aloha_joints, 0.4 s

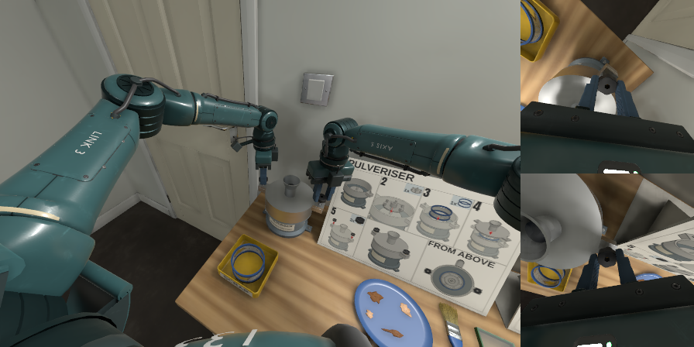R joints 98 0 -110 55 -72 78 -159, 557 15 172, 1 1 -100, 51 -86 -1, 28. L joints 106 27 -124 68 114 -71 143, 578 214 168, 0 0 -100, 94 35 0, 28. Torso joints 382. Base. Camera 110 33 564, 74 30 -60, 38 -92 0
[1.846, 0.469, -2.169, 1.183, 1.998, -1.245, 2.496, 0.26, 1.705, -0.008, -1.915, 0.951, -1.255, 1.363, -2.769, 0.26, 0.382, 0.000, 0.000, 0.000]

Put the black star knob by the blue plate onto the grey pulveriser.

[1.828, 0.468, -2.168, 1.176, 1.991, -1.234, 2.493, 0.01, 1.691, -0.010, -1.920, 0.947, -1.262, 1.350, -2.770, 0.00, 0.382, 0.000, 0.000, 0.000]
